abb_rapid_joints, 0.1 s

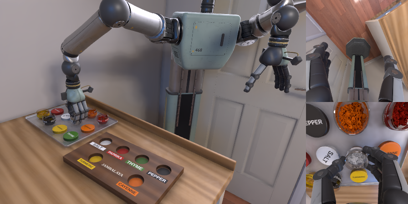R joints 109 37 109 109 57 4 86, 158 -646 41, 0 0 -100, 78 62 0, 49, tips 0 -34 145, 23 22 147, 0 32 146, -23 23 147. L joints 126 19 -109 105 -75 31 -95, 482 56 275, 0 0 -100, 0 -100 0, 126, tips 0 76 145, 23 -74 147, 0 -74 147, -23 -74 147. Torso joints 793. Base. Camera 1079 -522 502, -89 23 -39, 23 97 5
T_ROB_R: MoveAbsJ [108.8,36.8,108.5,109.4,57.0,4.5,86.4], vmax, fine, tool0;
T_ROB_R: g_MoveTo 48.5;
T_ROB_R: Set_thumb [0.0,-34.1,145.0];
T_ROB_R: Set_index [23.0,22.1,146.6];
T_ROB_R: Set_middle [0.0,32.1,146.4];
T_ROB_R: Set_ring [-23.0,23.0,146.8];
T_ROB_L: MoveAbsJ [126.4,18.6,-108.6,105.0,-75.1,31.5,-95.2], vmax, fine, tool0;
T_ROB_L: g_MoveTo 126.1;
T_ROB_L: Set_thumb [0.0,75.8,144.9];
T_ROB_L: Set_index [23.0,-74.1,146.5];
T_ROB_L: Set_middle [0.0,-74.1,146.5];
T_ROB_L: Set_ring [-23.0,-74.1,146.5];
Set_torso [793.1];
Set_base [0.0,0.0,0.0];

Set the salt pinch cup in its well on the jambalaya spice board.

T_ROB_R: MoveAbsJ [109.8,36.2,107.0,110.2,57.6,5.3,87.0], vmax, fine, tool0;
T_ROB_R: g_MoveTo 33.5;
T_ROB_R: Set_thumb [0.0,-22.7,142.1];
T_ROB_R: Set_index [23.0,15.2,144.7];
T_ROB_R: Set_middle [0.0,26.2,145.4];
T_ROB_R: Set_ring [-23.0,16.1,144.8];
T_ROB_L: MoveAbsJ [126.4,18.7,-108.6,105.0,-75.0,31.5,-95.2], vmax, fine, tool0;
Set_base [0.0,0.1,0.0];
